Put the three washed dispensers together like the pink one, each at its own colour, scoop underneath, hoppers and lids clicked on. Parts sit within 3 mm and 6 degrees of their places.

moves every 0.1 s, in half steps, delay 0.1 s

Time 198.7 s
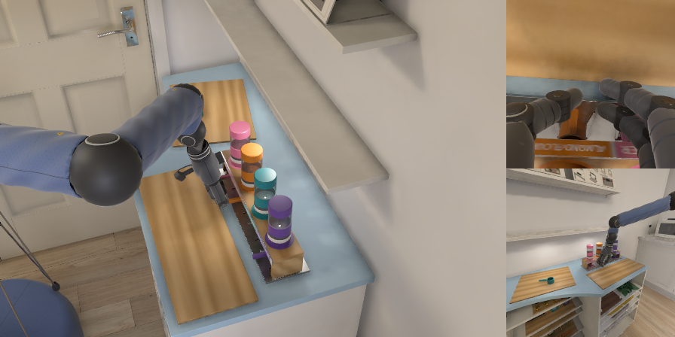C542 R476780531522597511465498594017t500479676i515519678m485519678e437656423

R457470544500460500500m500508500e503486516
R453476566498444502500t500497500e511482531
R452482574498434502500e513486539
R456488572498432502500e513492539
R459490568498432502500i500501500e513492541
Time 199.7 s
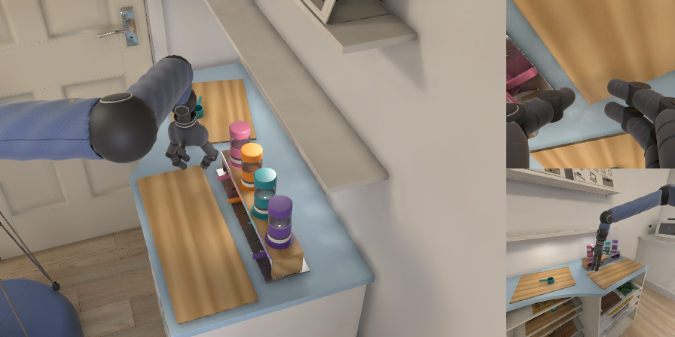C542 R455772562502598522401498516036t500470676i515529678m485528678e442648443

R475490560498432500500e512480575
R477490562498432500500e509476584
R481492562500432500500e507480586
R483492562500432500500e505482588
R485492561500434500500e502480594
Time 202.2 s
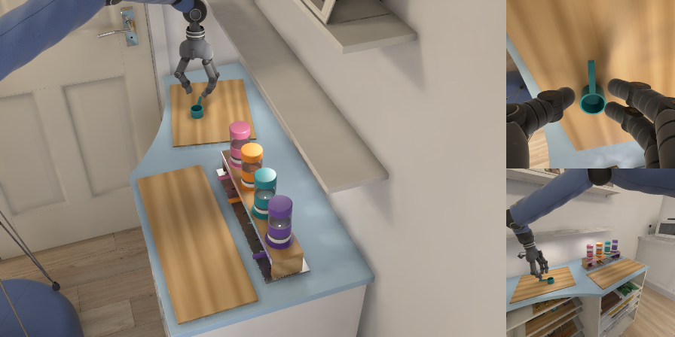C542 R452769651498599483598499481036t500470676i515529678m485528678e410637570

hold
hold
hold
hold
R498498500
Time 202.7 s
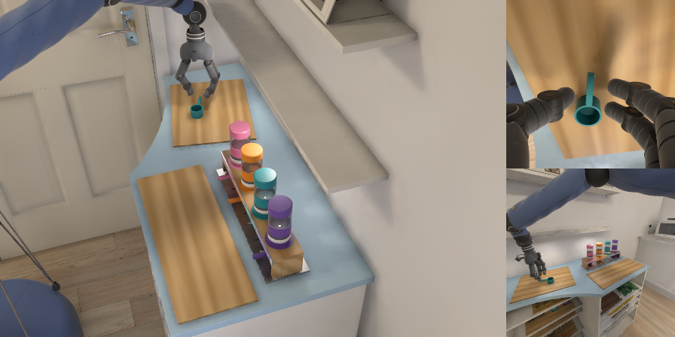C542 R453772653500599484599498489036t500470676i515529678m485528678e409639572

R498500498
R498500498
hold
hold
R498512500t500504500i500496500m500495500
R498526500t500505500m500494500
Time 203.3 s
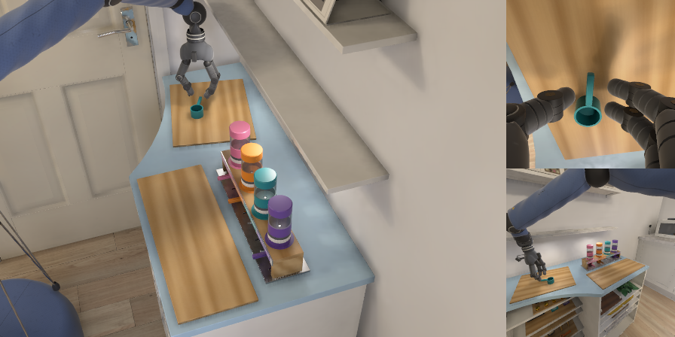C542 R453772653500599484599498488036t500470676i515529678m485528678e409639572

R498532500i500496500
R498526500502500500500t500505500i500496500m500494500
R498518498t500505500i500496500m500494500
R498510498i500496500m500494500
Rt500505500i500496500m500494499
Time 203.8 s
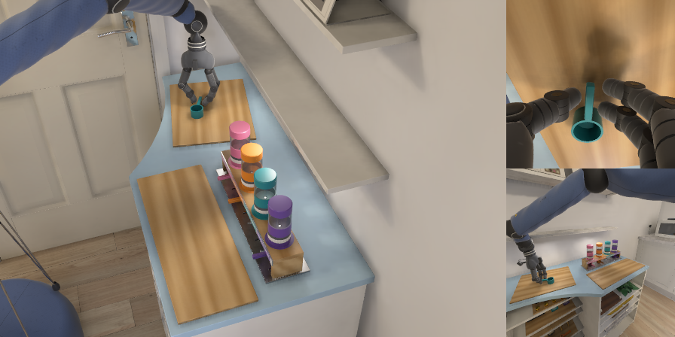C542 R453780653499599485599499488020t500478676i515522678m485519678e411644572

Rt500504500i500496500m500494499
R498498500t500504500i500496500m500495500
Rt500504500i500496500m500496500
Rt500505500i500496500m500496500
Rt500502500i500496500m500501500
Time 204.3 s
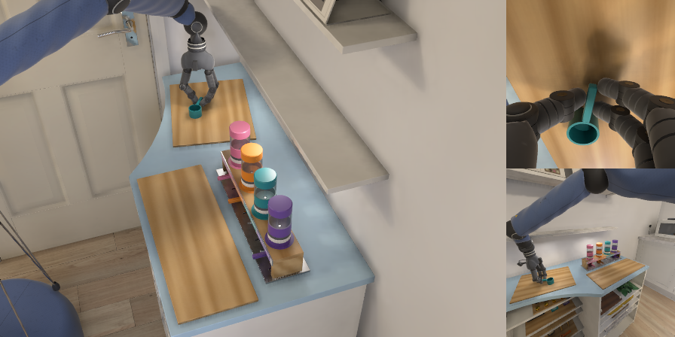C542 R453780653500599485599499488008t500484677i515517678m485513678e411644572

Ri500499500m500499500
Rt500507497i500495498m500493498
Rt500515493i500490496m500487495
R498494498t500519491i500486494m500484493
R498482496500502500500
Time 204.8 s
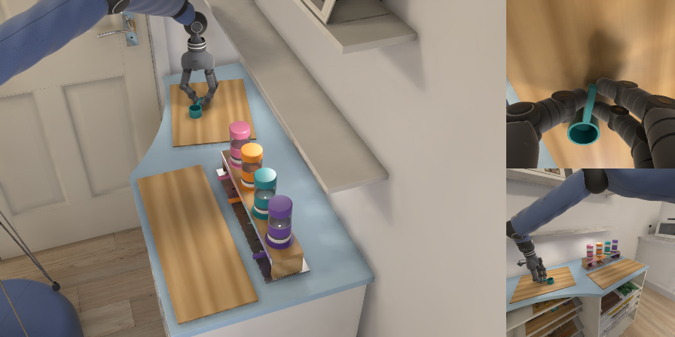C542 R453780653500599485599499488005t500486676i515515678m485512678e411644572

R495468488500508500500m500484493
R489468459500522500500t500518492
R484474425500538500500
R482480405500550500500
R480486403500556502500
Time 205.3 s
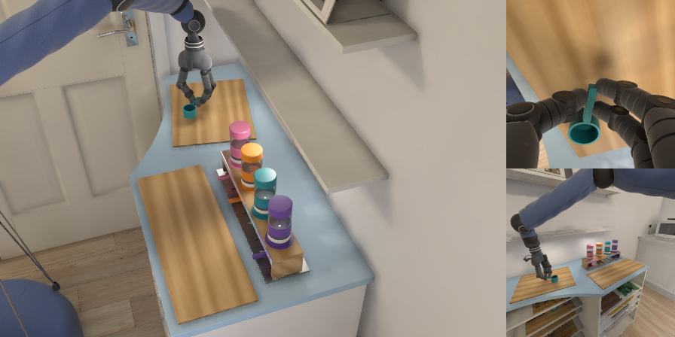C542 R451774642497599486595498468004t500486676i515515677m485511678e417637562

R480492407498558502500
R481494413498558502500
R481494417498556502500
R481496419498556502500
R481496421498558502500
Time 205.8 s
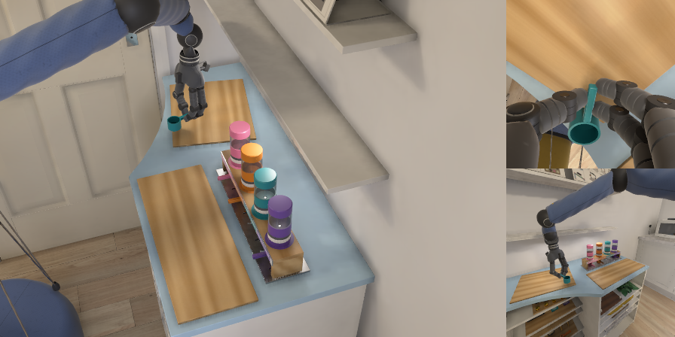C542 R446772619490599489566499425004t500486676i515515677m485512678e433636533

R482496425500558502500
R486494429500556502500
R486496431498554502500
R488496431498556502500
R488496431498556502500
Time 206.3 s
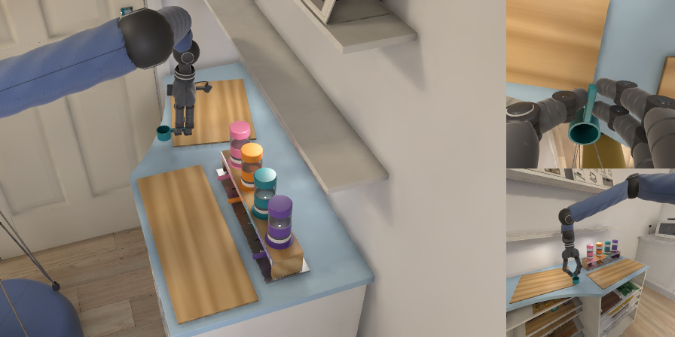C542 R443771599486599496519499402004t500486676i515515677m485512678e443640505

R492496430500556502500
R492494432500556500500
R494494432498556500500e506518405
R495496436498556502500e502518407
R499496436500556502500e498520406
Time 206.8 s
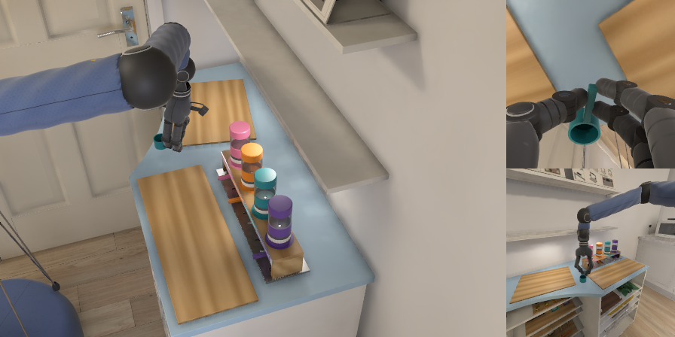C542 R441770580485599504467499406004t500486676i515515677m485512678e447646477

R500496434500556500500
R500494434498556502500
R501496436498556502500
R505496435500556500500
R505494435500556500500e481514413
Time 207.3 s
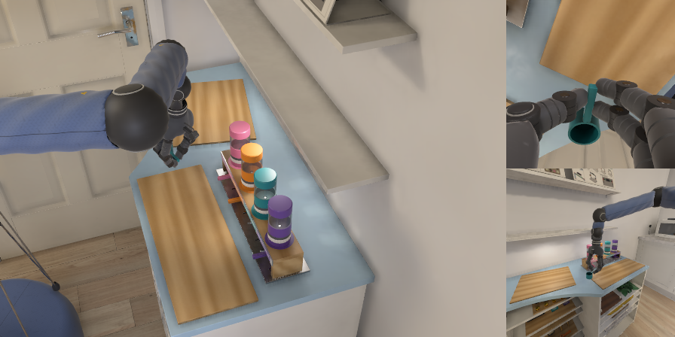C542 R442770562489599511424499435004t500486676i515515677m485512678e445651452

R507494435500554502500e477508420
R509494437498556500500e479516421
R511496435498556500500e477522422
R513496435498556500500e474514424
R515496435500556500500e470514426
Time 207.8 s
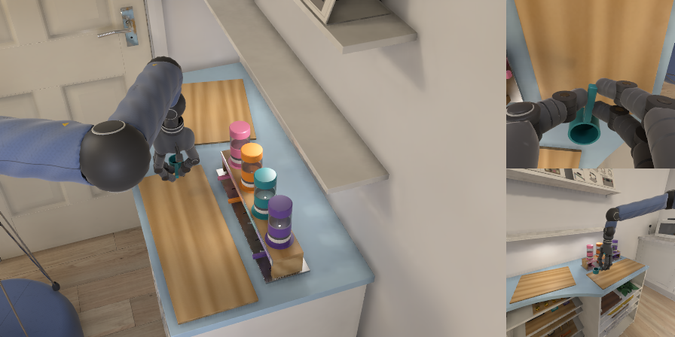C542 R446770545496599515402499482004t500486676i515515677m485512678e440654430

R515492437500554500500e470514430
R519494434498556500500e470514430
R521496434498556500500e468512434
R522496432498556500500e469514440
R524496432498556500500e469514442
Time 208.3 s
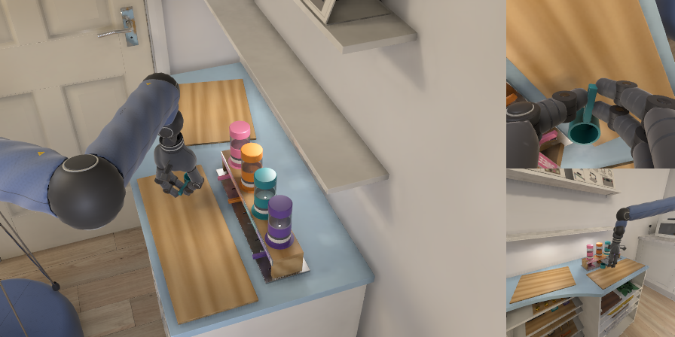C542 R452769526504599516406498534004t500486676i515515677m485512678e431657412

R528498429500556500500e465514443
R532502429500556500500t500517492m500483492e465516445
R538504427498556500500e470518452
R544510426498556500500e472516458
R553520435498554500500e482518471
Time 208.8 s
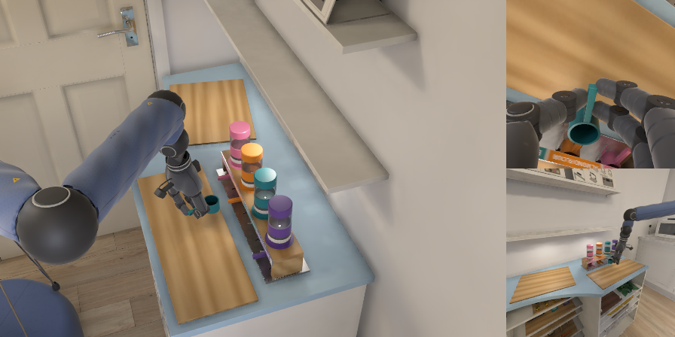C542 R461770507510599512436498577004t500486676i515515677m485511678e423661397

R562526447498550498500e493518489
R554528471498538498500e504514502
R540524493500526498500e511512513
R520512502500512498500e509508511
Re502502504
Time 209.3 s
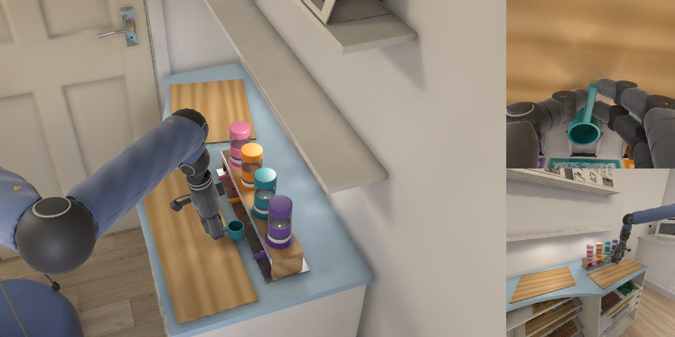C542 R475777497514599507467498595004t500486676i515515677m485511678e422664395

hold
R496496502500500498500
hold
R500498502
R508502505502494502500
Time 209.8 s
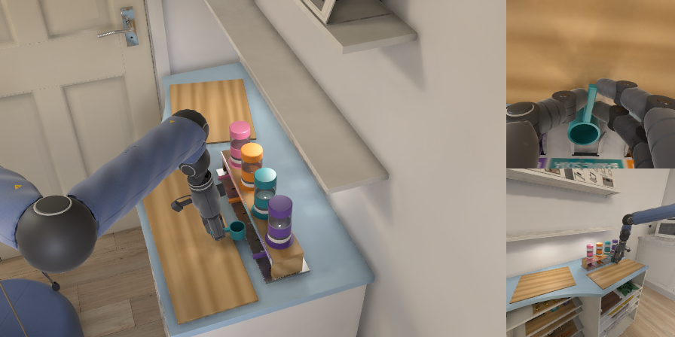C542 R475777497514599507468498595004t500486676i515515677m485511678e422664396

R519506508502488502500
R529508510502486502500
R531506511502488502500
R531502511
R531498511502498500500
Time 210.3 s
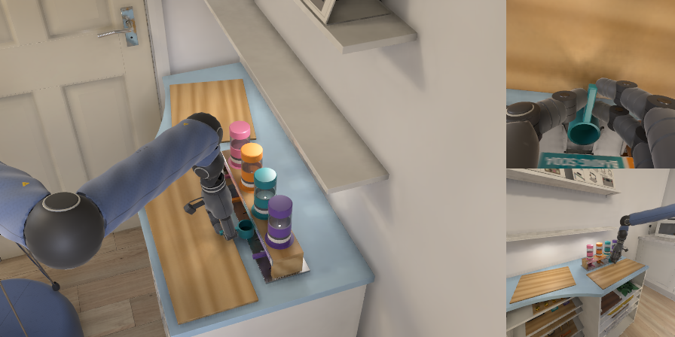C542 R482780499511599510459496591004t500486676i515515677m485511678e424665398

R531496513
R529496512
R521498510
R512502505
R506500503
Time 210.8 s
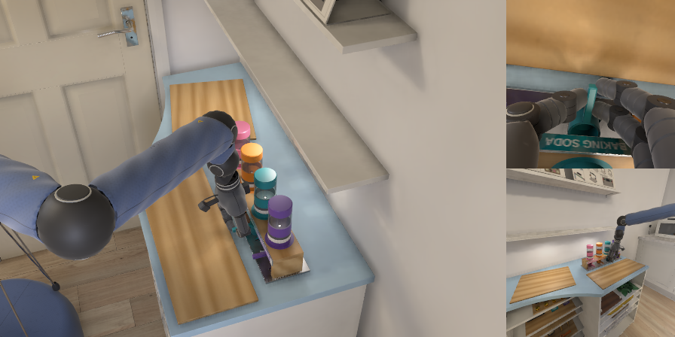C542 R490780502511599510459495591004t500486676i515515677m485511678e427665403

hold
hold
hold
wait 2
R496496502
hold
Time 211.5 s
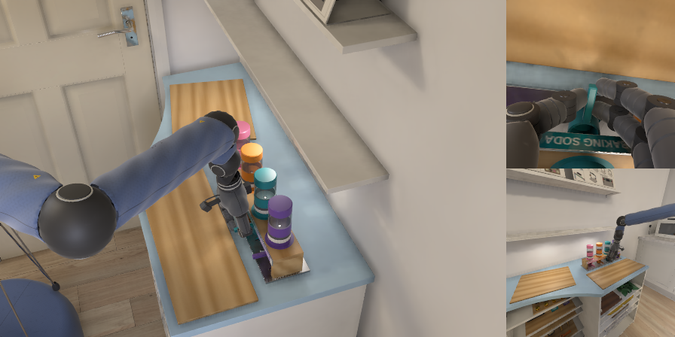C542 R490780502511599510459495591004t500486676i515515677m485511678e428665404

hold
hold
Rt500509497i500494498m500491497
Rt500500501i500499500m500499500
Rt500499500i500501500m500501500
Rt500498499i500503499m500503499
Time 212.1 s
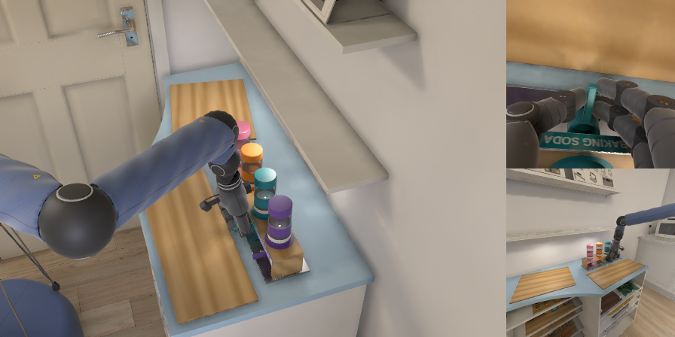C542 R490780503511599510459495591007t500485677i515515678m485512678e428665404

Rt500497499i500504499m500504499
Ri500503500
Rt500498500m500504500
Rt500498500i500499500
R492496499i500499500m500503500
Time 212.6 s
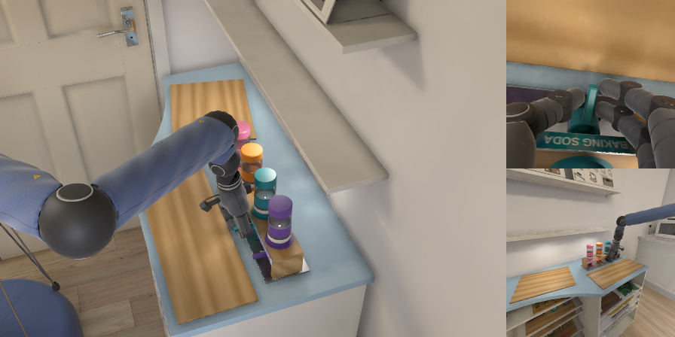C542 R490780503511599510459495591014t500481676i515519678m485517678e428665404

R480496496e493498491
R469496493i500500501e489496483
R461496491
R462494497
R465494511
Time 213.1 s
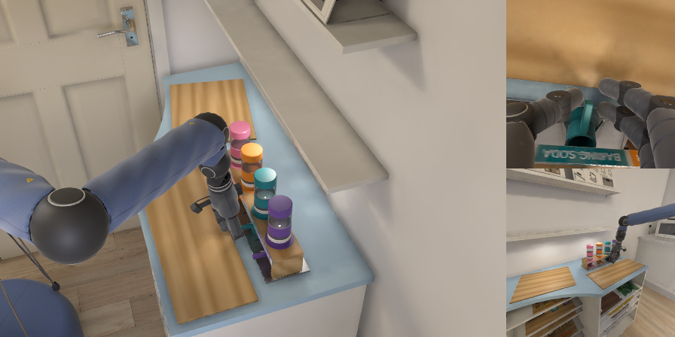C542 R484780501512599510459495591016t500480676i515519678m485519678e425665400

R478492520
R496492522
R509494517
R513496511
R513496507
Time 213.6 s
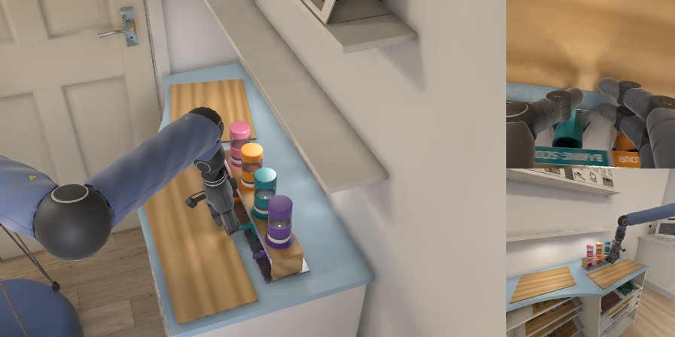C542 R482779505511599510459495591016t500480676i515519678m485519678e427665402

R510496505
R510496505
R508496505
R504496504
hold
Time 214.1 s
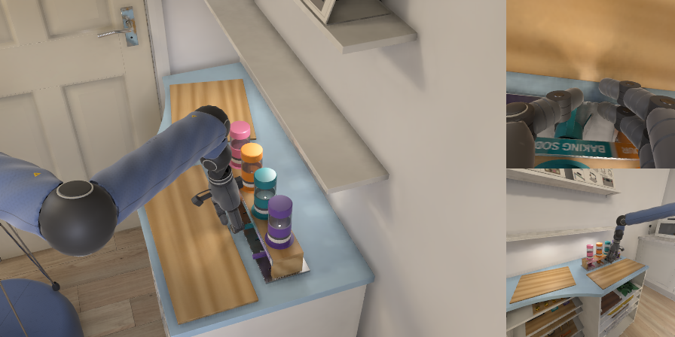C542 R485779506511599510459495591016t500480676i515519678m485519678e428665404

R496498500
R490498499
R490498497
R492496499
hold
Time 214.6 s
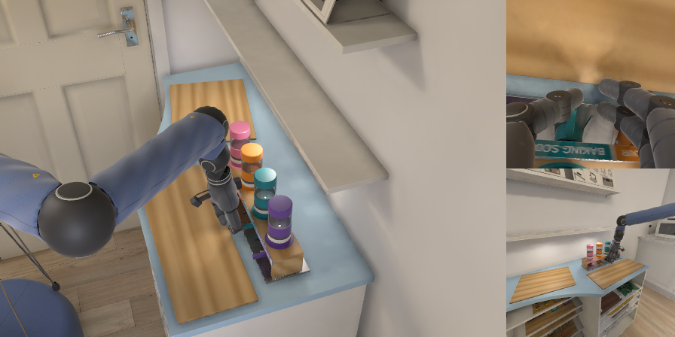C542 R484779506511599510459495591016t500480676i515519678m485519678e428665404

hold
hold
R490482499t500491501i500509500m500509501
R479466494t500483501i500517500m500516501
R467448491498500498500m500515500e487482485
R461438489496500498500e485472483
